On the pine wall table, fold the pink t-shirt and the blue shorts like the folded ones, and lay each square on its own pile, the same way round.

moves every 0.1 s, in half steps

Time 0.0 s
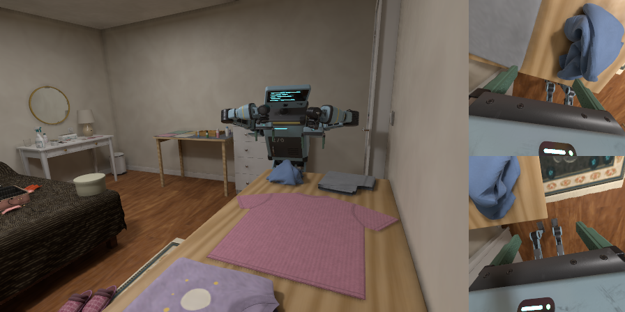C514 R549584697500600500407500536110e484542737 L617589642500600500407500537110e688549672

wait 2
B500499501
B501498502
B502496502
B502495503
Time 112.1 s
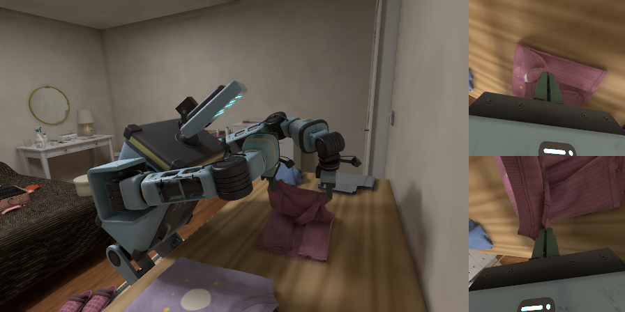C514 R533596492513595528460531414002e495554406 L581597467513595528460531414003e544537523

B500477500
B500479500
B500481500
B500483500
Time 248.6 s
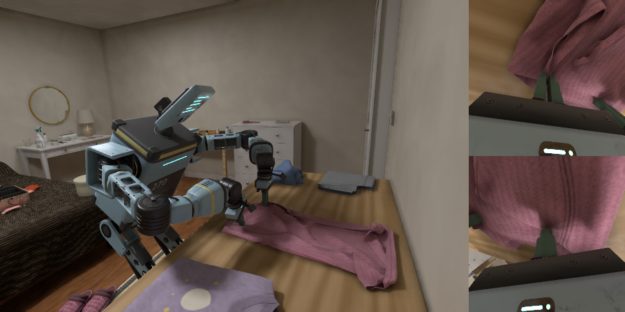C514 R502636499519590539461543418000e435586424 L530630528500600499460499408005e518565604

L513496512
L511498511502500499509
L507498508
L504500505502500499509
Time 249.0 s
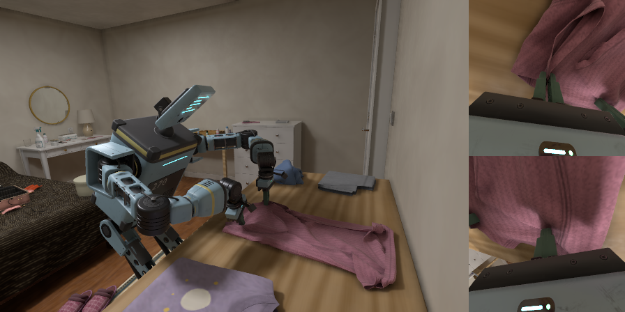C514 R502636499519590539462543419000e435586424 L531630530500600500460499408006e518564605

hold
hold
L503500503
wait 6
L503498503494500502500
L504496505487498505500
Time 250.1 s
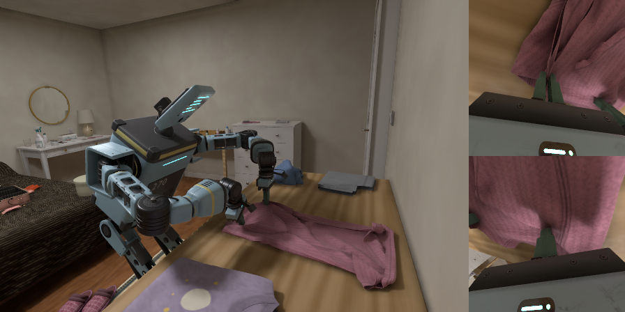C514 R502636499519590539462544419000e435586424 L531629530498600496460496408006e517565606

L504496505481498507500
L506496504476498509500e493508543
L506496504472498511500
L505494507470498511500
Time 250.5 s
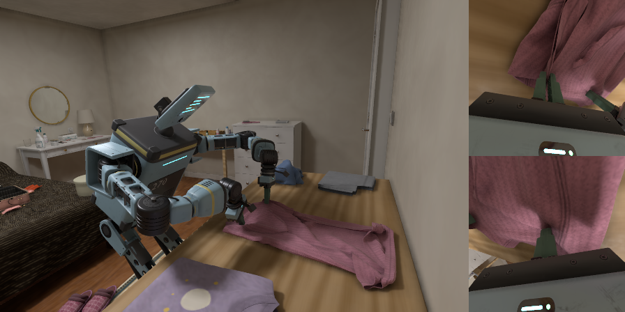C514 R502636499519590539462544419000e435586424 L531628530491597478463476410006e516567615

L505492507468498512500
L506492504466498513500
L503492503466498513497
L503494501469498514500
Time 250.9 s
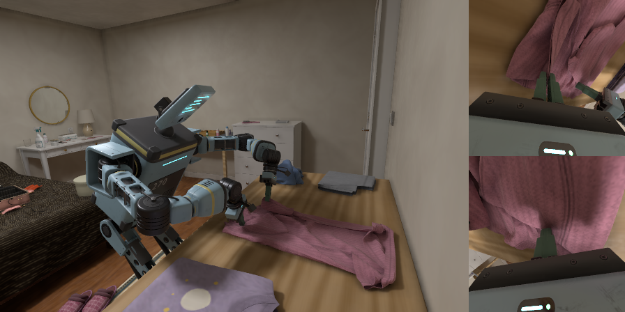C514 R502636499519590539461543418000e435586424 L532626531483588455467452419003e513572626

L503494501471496513500
L503496501474496510500
L501496502478498509500
L500496500481500507500
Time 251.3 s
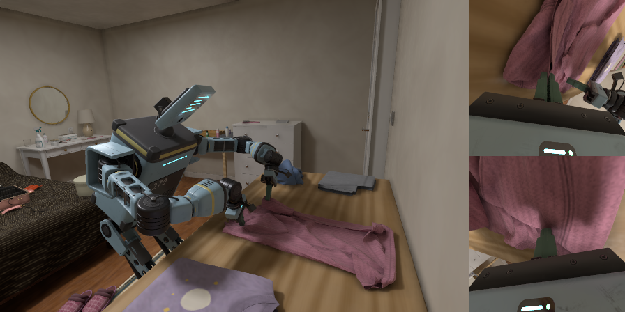C514 R502636499519590539461543418000e435586424 L533625531477576440473436428003e510577633

L502498499489500504509
hold
L499502498500500500509
hold
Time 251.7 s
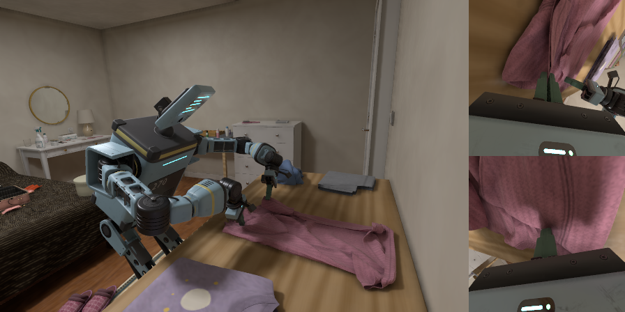C514 R502636499519590539461543418000e435586424 L533625531477574437474433431003e509578634

hold
L502500499
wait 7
R495510493
R494510490
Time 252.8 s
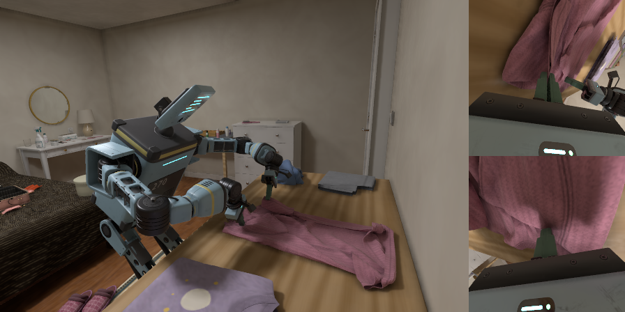C514 R502636498519590539461543418000e435586424 L533625531477574437474433430003e509578634

R492510484
R491510482
R491508478
R491508476
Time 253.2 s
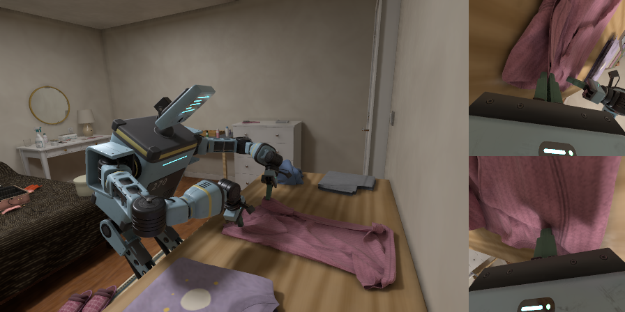C514 R500636495519590539461543418000e433586422 L533625531477574437474433431003e509578634

R490508478
R490508478
R490508478
R490508480
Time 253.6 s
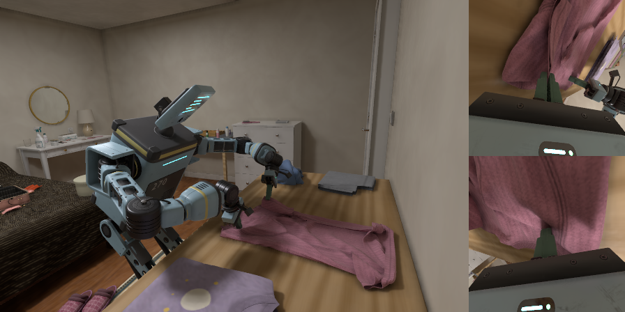C514 R499636491519590539461543418000e430586419 L533625531477574437474433430003e509578634

R494508483
R494508485
hold
hold
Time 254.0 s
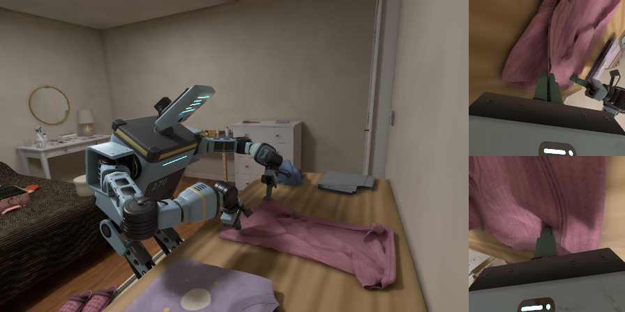C514 R498636489519590539461543418000e428586418 L533625531477574437474433430003e509578634

hold
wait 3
L502500499500500500490
hold
Le499512498
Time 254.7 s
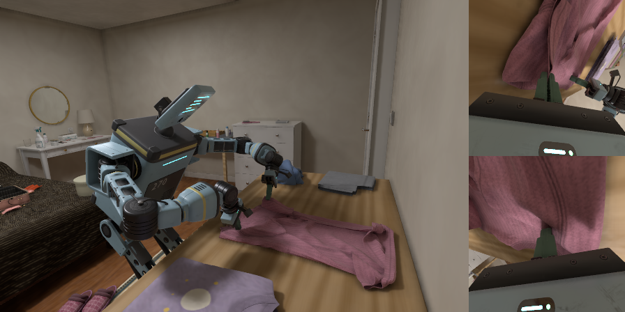C514 R498636489519590539461543418000e428586418 L533625531477574437474433430003e509578634

hold
R497504497 L499502498502500499500e497518499
R497498497 L501498497504500499500e500508496
R499490496 L500496496508498499500
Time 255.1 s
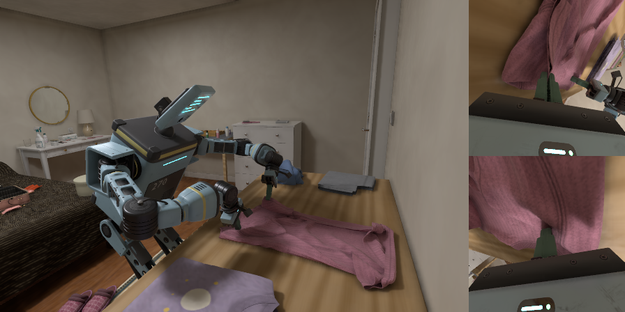C514 R498636489519590538461543418000e428585418 L533625531477576439474435429003e509581633

R499482496 L500492496509498496500
R499478496 L500494494509498496500
R497476497 L500492494511498496500
R498474494 L499492492513496495500
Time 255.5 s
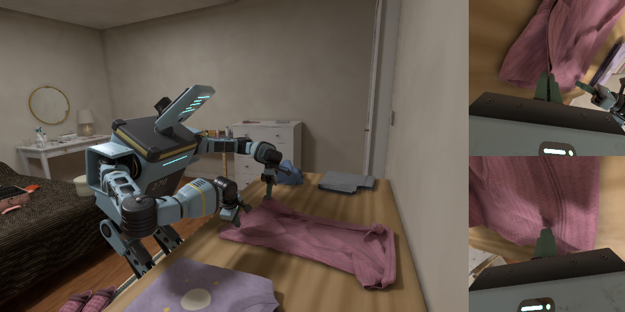C514 R497631488518591538461542418000e428583417 L533623530481581445473442423003e510579630

R497470493 L499492487513496495500
R493468488 L499492485513496495500
R487466477498500501500 L498490484515494494500
R479464461496500501500 L497490480517490494500
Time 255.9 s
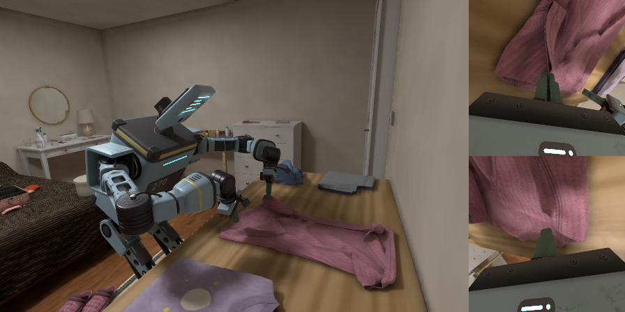C514 R495624484518591537461542418000e426580415 L533621526486587453474451417003e513576625

R468460444e459470471 L496488474518490491500
R460460430497500503500 L495490470518490491500
R453460417 L493488466518490491500
R452464414496500501500 L493492464520490490500
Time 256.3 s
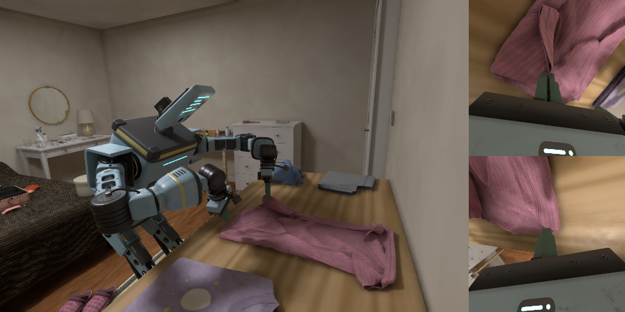C514 R486615468517592536460539417000e414574408 L531619520495593465478465409003e516571616

R454472413496500501500 L492494462520488490500
R457478416495500504500 L491498459522488491500e510472425
R460484419495500504500 L491500454525488493500e506472416
R463488420494500502500 L488504451527488492500e501476403
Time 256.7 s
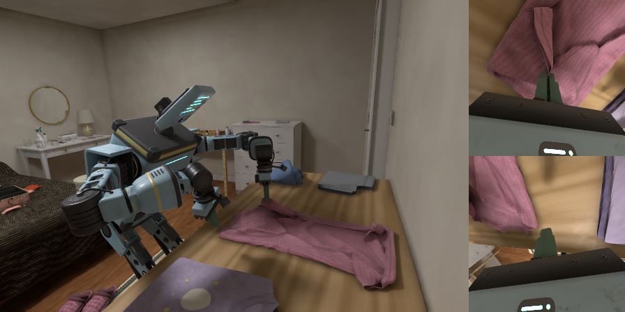C514 R477611450515593533460536416000e399572403 L529619510504598481485482403003e518566600

R463490420494500502500 L486508447526486490500e494478401
R465490426494500502500 L486510446524486491500
R468492433495500504500 L486512447525488493500
R473494442495500504500 L485514450523488493500
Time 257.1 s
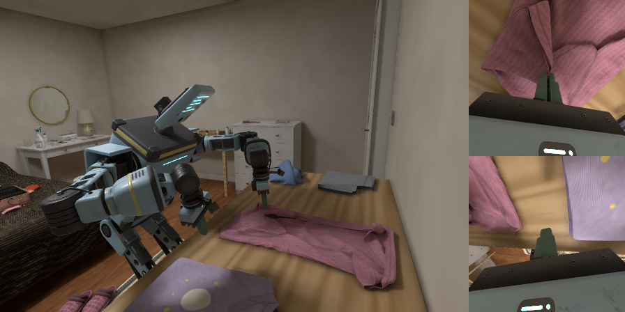C514 R469609435514595529459532415000e388570401 L526621499510599501493502400003e516563578

R478496453 L487514454521488492500
R480496460496500501500 L488516457517490494500
R485496465496500501500 L489516459513492495500
R487496471496500501500 L488518464510492498500
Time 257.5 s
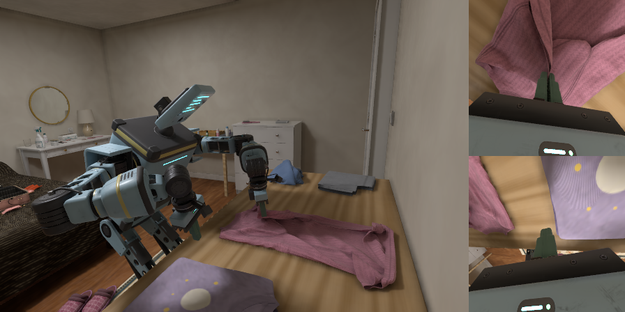C514 R466608426513595527459530414000e383569400 L523625490514598514501514401003e509564561

R488498475496500501500 L489520466510492498500
R490498478496500501500 L490520469509492496500
R491498482 L490520469509492496500
R494498485498500501500 L492520473507492497500
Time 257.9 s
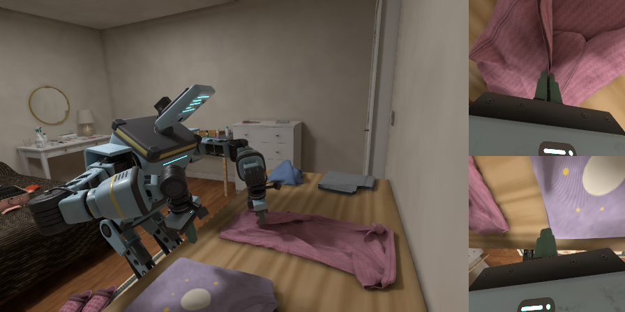C514 R463607422512596525459528413000e381569400 L521629483514597522508521402003e502567548

R495500487498500501500 L493520475507494497500
R496500491498500501500 L494518479506496498500
R498500494498500501500 L495514481506496498500
R499500496 L497510486504496499500
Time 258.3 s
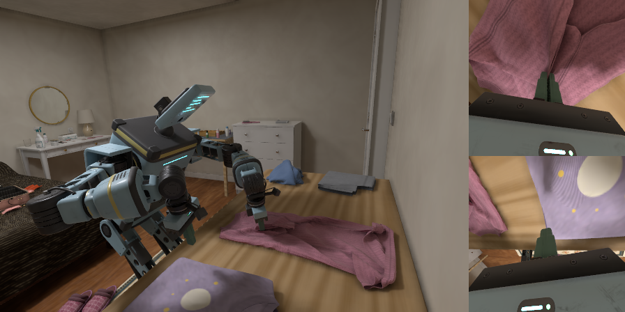C514 R463607420511596524459526413000e380569400 L519633479515595527511525404003e494570539

L498506494
hold
hold
hold
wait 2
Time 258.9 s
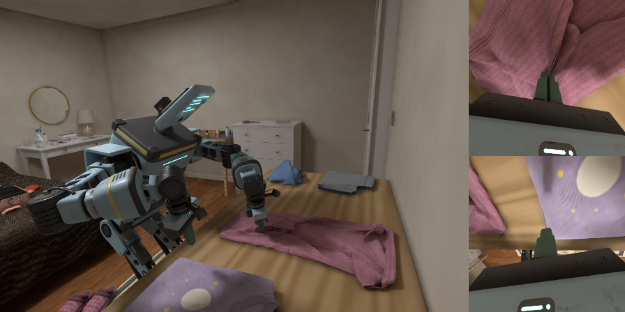C514 R463607420511596524459526413000e380569400 L519633478515595527512525404003e493571538

hold
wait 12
Le501510502
Re500492500
L499502498e498516501
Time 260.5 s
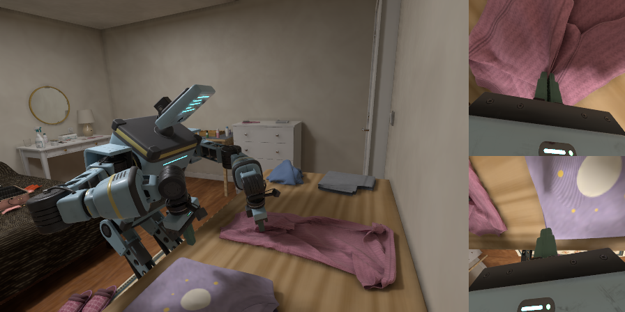C514 R463607420511596524459526413000e380568400 L520633478515595527512525404003e493572538

L503504492497500499500
L508508486493502498510
R500498500 L508502486493502498509
L503500490496500500517
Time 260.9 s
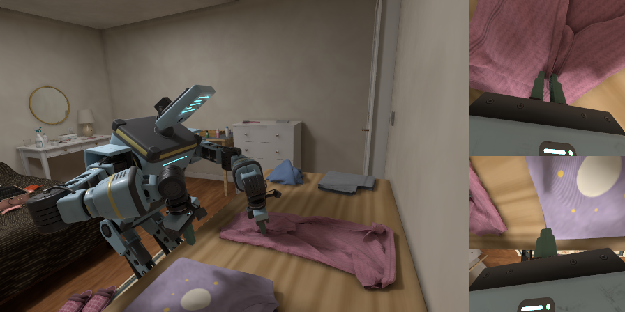C514 R463607420511596524459526413000e380568400 L521634476515596523511521403012e493574538

L500498494
L500496496498500501519
L500496496497502499500
L500496496496502500500
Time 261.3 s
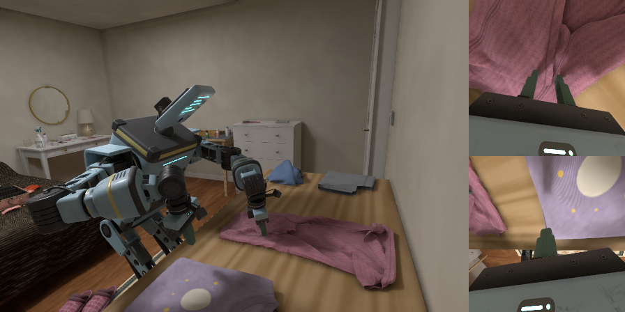C514 R463607420511596524459526413000e380568400 L520633475516596521511519402034e492574538

hold
L499500498
hold
hold
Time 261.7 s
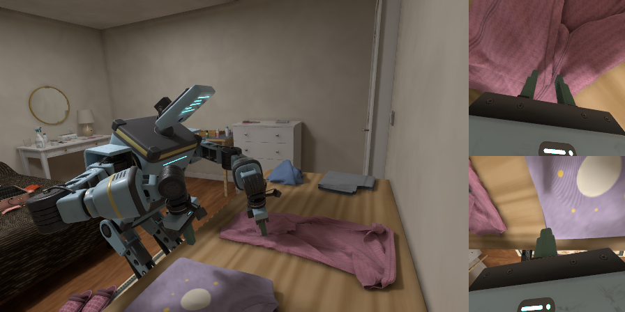C514 R463607420511596524459526413000e380568400 L520633474515597520511518402034e493574538

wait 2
R501500502498500501510 L500490500
R501500504498500501508 L500480500498502501500
R504500509 L501474502496504501500
R507500512 L499474503495504504500
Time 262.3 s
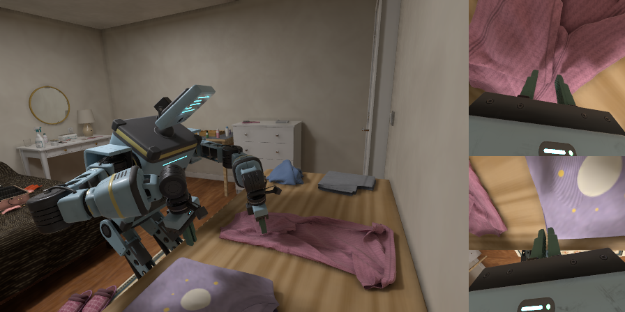C514 R463607421511597523458525413006e381568400 L520630474515597518509517402034e494572540

R509500518498500501504 L497474503495504504500
R511500524498500501510 L498474505495504504503
R517502534496500501500 L498474516493510505500
R523504543493500505506 L494476530494518507504
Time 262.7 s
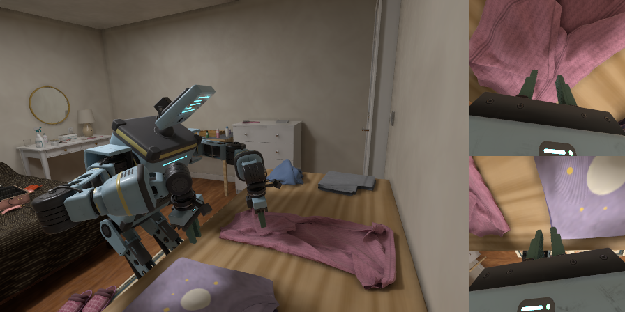C514 R465607426511597521458524412016e385568400 L520624476513598514504513401037e499570545

R532508556491500505500 L494478552495520508500
R540512566491500504506e566494509 L492480569495522508503
R546518575491500504500 L491484583493522509500e554496601
R547518578491500504504 L490490585493522509500
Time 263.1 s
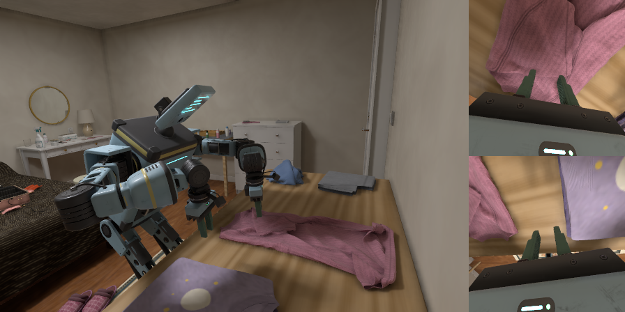C514 R474610440507599514457516411028e399568403 L518619490509599507487508401043e511569563

R545520577491500505500 L494496579495520508500
R542522572493500505500 L495502571497520508504
R541526568493500503500 L497506563498518507500
R538526567493500503505 L500508560500516506500
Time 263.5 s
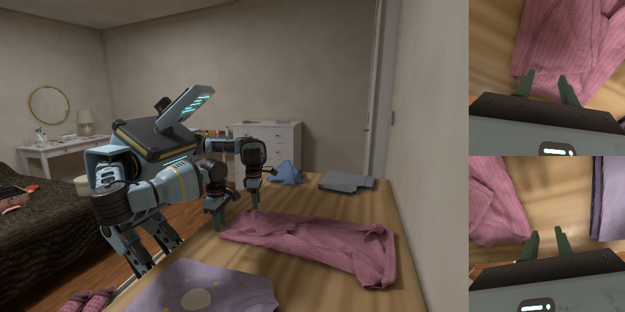C514 R483615455504600508457509410032e417569409 L517619506505600502472503404047e516571582

R535526564493500503500 L500512556500514506500
R533528558493500503500e559502537 L500516551500514504500
R531528552494500502500 L500516545500514504500
R529524547496500501503 L501516540500512504503
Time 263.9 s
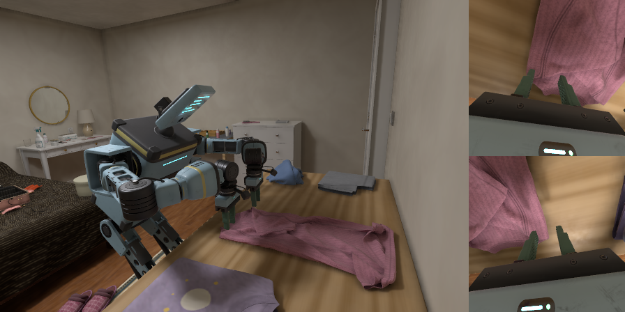C514 R490621468501600503457503410037e430570417 L518622517502600501462502408047e518573593

R525522542496500501500 L500516534499510503500e501506540
R519520533496500501500 L502514527499508503500e500500534
R510512520 L501508515
hold
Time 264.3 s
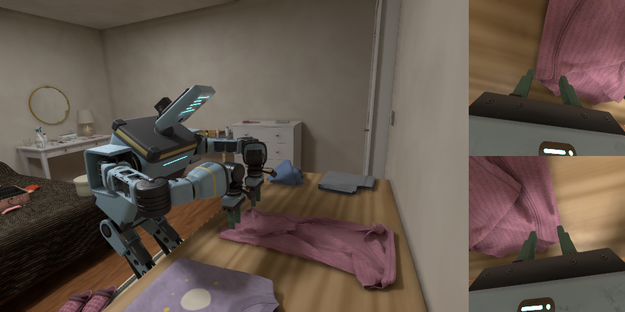C514 R495625476500600500457500410040e437572423 L518625523500600500457500410050e518574600

hold
L500500500
hold
hold
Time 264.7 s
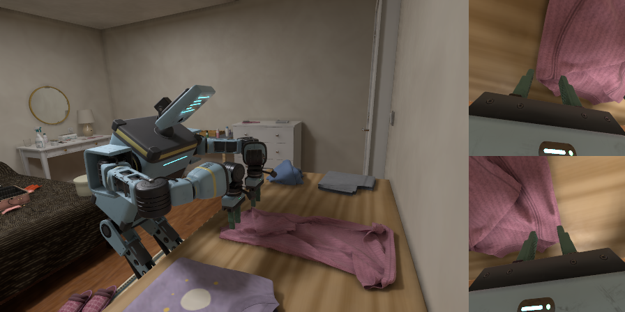C514 R495625475500600500457500410040e437572423 L518625523500600500457500410050e518574600

hold
L501500502
hold
hold
hold
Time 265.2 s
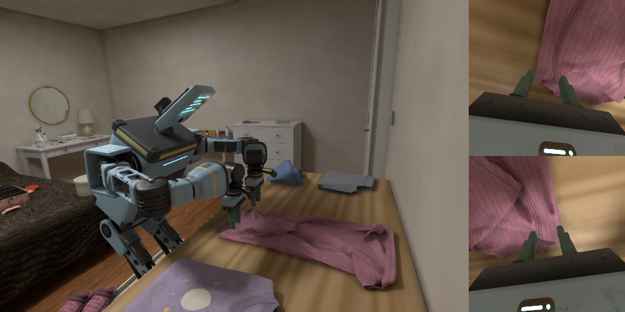C514 R494625475500600500457500410040e437572423 L518625523500600500457500410050e518574600

R504508499 L500508496500500500497
R506516498 L502516493500500500493
R507522497 L503524492
R507524497 L505526492500500500497
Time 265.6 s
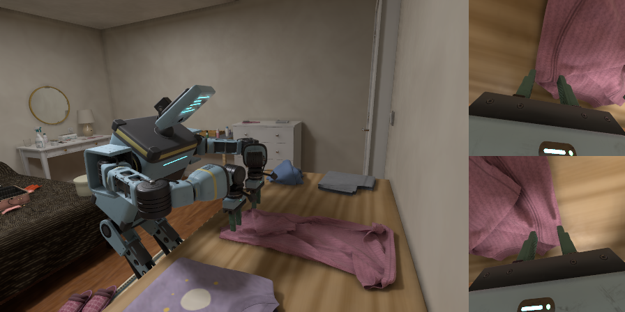C514 R496628475500600500457500410040e437573423 L518628522500600500457500410043e518575599

R506526500 L503528492
R504526499 L503528492
R504526499 L502526495
R504524499 L501524497
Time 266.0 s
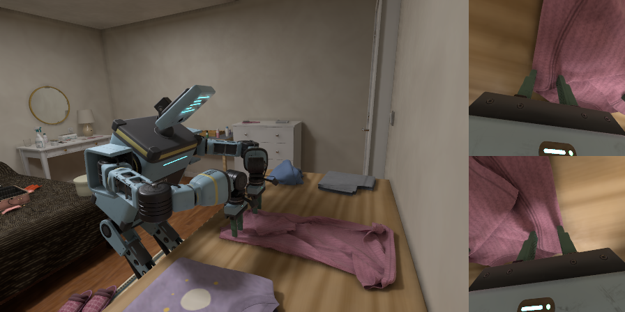C514 R497633475500600500457500410040e438576424 L519634520500600500457500410040e517579597

R503522501 L502522499
R501518502 L502520499
R500514500 L502514499
R500510500 L500510500
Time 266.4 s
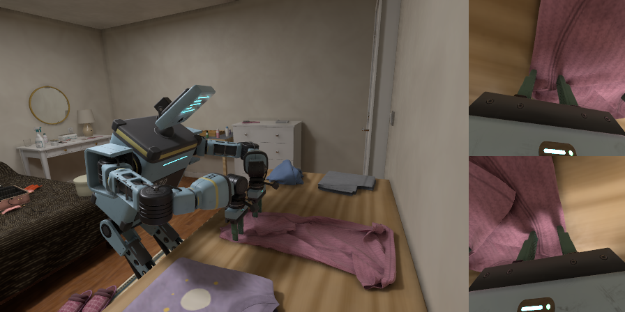C514 R497637475500600500457500410040e438578424 L519638520500600500457500410041e517581597

R500508500 L500508500500500500497
L500508500500500500496
hold
L501508502500500500503
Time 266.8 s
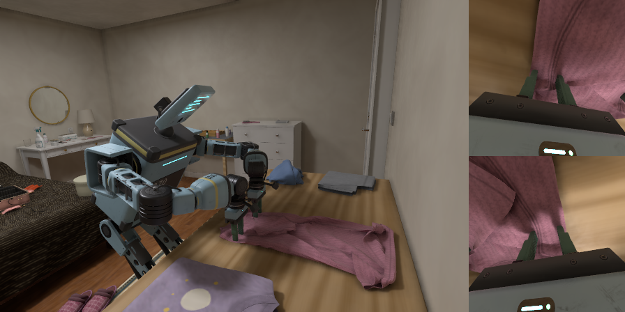C514 R497637475500600500457501410040e438578424 L519638520500600500457500410037e517581597

hold
hold
hold
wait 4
R496508501 L495508504
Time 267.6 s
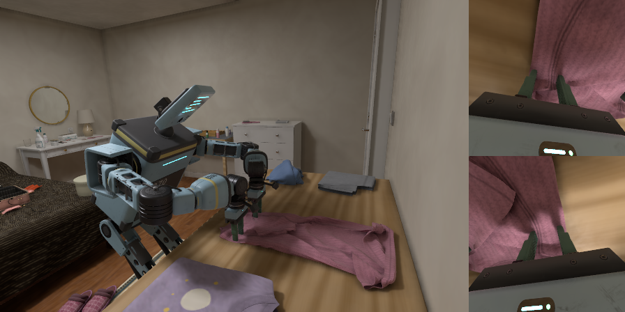C514 R497637475500600500457501410040e438578424 L519638520500600499457499410039e517581597

R491508504 L490508506
R484508508 L484508508
R480506510 L482508509
R478506510 L481508512
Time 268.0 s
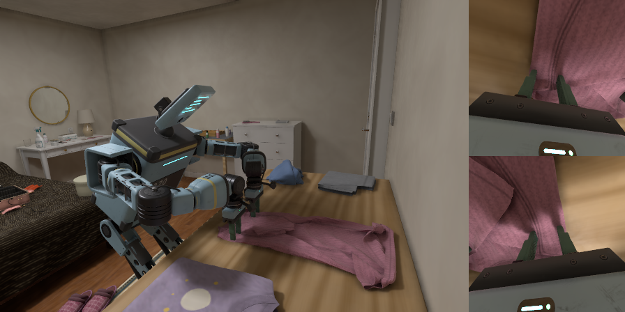C514 R494637476501600500457501410040e437578424 L516638521501600499457499410040e517581599

R478508509 L477508513
R476508509 L475508514
R474506510 L473508514
R473506513 L473508514e499498509
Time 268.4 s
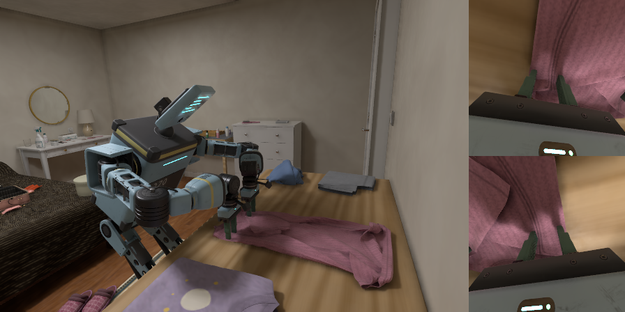C514 R490637478501600500457501410040e436579422 L512638524501600499457499410040e517582601

R471508513 L472508515
R469506514 L470508516
R467506515 L468508517
R467506515 L468508517
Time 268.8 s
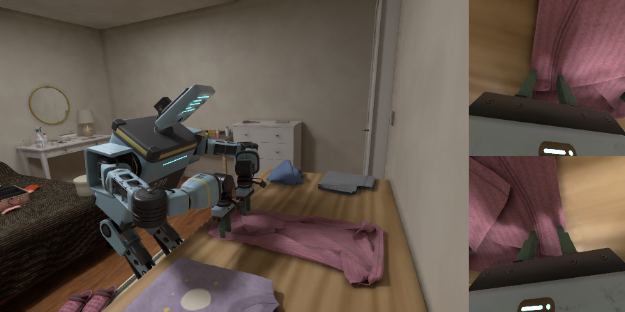C514 R484637481501600500457501410040e434579421 L506638526501600499457499410040e517581603

R467506515 L467508515
R467506515e497498497 L467508515
R467506515 L468508517
R467506515 L468508517
